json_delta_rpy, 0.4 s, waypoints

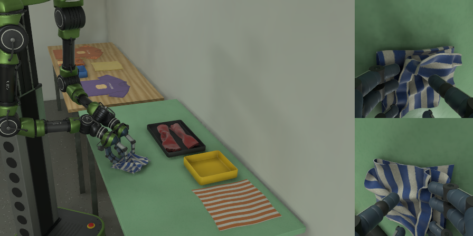R 446 -29 41, 47 7 -88, -88 7 -47, 38, tips 0 -28 145, 12 27 147, -12 27 147. L 454 44 40, 45 -16 -88, 88 -11 47, 38, tips 0 28 145, 12 -27 146, -12 -27 147. Base. Camera 1128 -1476 1014, -24 87 -43, 96 28 3

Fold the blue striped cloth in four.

{"right": {"position": {"x": -23.9, "y": 3.4, "z": 0.0}, "thumb": {"thumb_x": 0.0, "thumb_y": 0.7, "thumb_z": 0.1}, "index": {"index_x": 0.0, "index_y": 0.1, "index_z": -0.1}, "middle": {"middle_x": 0.0, "middle_y": 0.1, "middle_z": -0.1}}, "left": {"position": {"x": -23.9, "y": 3.4, "z": 2.0}, "rotation": {"roll": 0.0, "pitch": -0.1, "yaw": -0.5}, "thumb": {"thumb_x": 0.0, "thumb_y": -0.6, "thumb_z": 0.1}, "index": {"index_x": 0.0, "index_y": -0.1, "index_z": -0.1}, "middle": {"middle_x": 0.0, "middle_y": -0.1, "middle_z": -0.1}}, "base": {"forward": 0.0, "left": -0.3, "turn_left": 0.0}}
